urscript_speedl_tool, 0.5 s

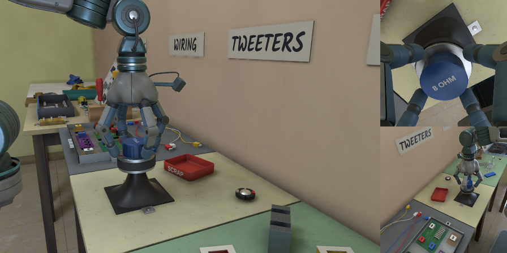R -116 200 599, 1 100 0, -79 0 -61, 74, tips 0 -46 157, 46 0 158, 0 46 158, -46 0 158. Base. Camera 318, 0 25 97, 100 -1 0

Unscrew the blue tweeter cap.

speedl(in_tool([0.002, 0.000, -0.004, 0.00, 0.00, -0.03]), a=5)
rq_move(168)
set_thumb([0.000, 0.018, 0.000])
set_index([-0.019, 0.000, 0.000])
set_middle([0.000, -0.021, 0.000])
set_ring([0.019, 0.000, 0.000])
set_base([0.000, 0.000, 0.000])
